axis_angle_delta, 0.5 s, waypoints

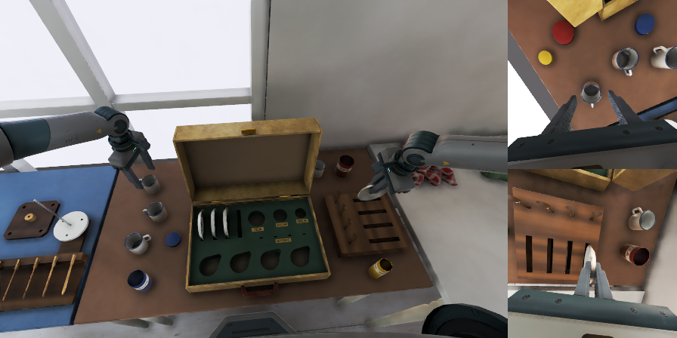R 535 -451 107, 19 0 -98, 98 0 19, 10. L 670 336 91, 0 0 -100, -95 31 0, 76. Base. Head -5 53. Camera 130 -8 802, 60 -6 -80, -9 -100 0

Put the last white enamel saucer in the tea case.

right position: -0.2 1.3 5.7; rotation: -0.02 0.09 1.00 2.5; gripper: 0.0
left position: 0.0 0.0 0.0
base: 0.0 0.0 0.0
